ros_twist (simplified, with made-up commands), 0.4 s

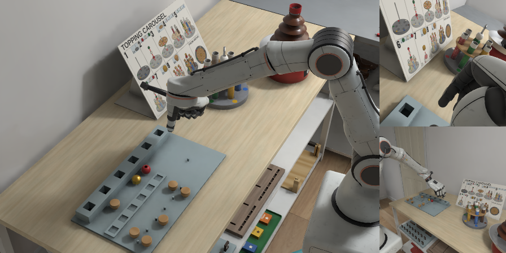R 680 -64 130, 24 -1 -97, 3 -100 2, 21, tips 22 37 176, 22 96 178, 9 61 105, -14 57 93, -30 56 84. Base. Camera 114 1178 1290, 29 -70 -66, -92 -39 0

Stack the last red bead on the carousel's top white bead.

twist: {linear: {x: 0.050, y: 0.219, z: -0.058}, angular: {x: 0.00, y: 0.05, z: 0.25}}
gripper: {position: 0.021}
thumb: {thumb_x: 0.000, thumb_y: 0.000, thumb_z: 0.000}
index: {index_x: 0.000, index_y: 0.000, index_z: 0.000}
middle: {middle_x: 0.000, middle_y: 0.000, middle_z: 0.000}
ring: {ring_x: 0.000, ring_y: 0.000, ring_z: 0.000}
little: {little_x: 0.000, little_y: 0.000, little_z: 0.000}
cmd_vel: {linear: {x: 0.000, y: 0.000}, angular: {z: 0.000}}
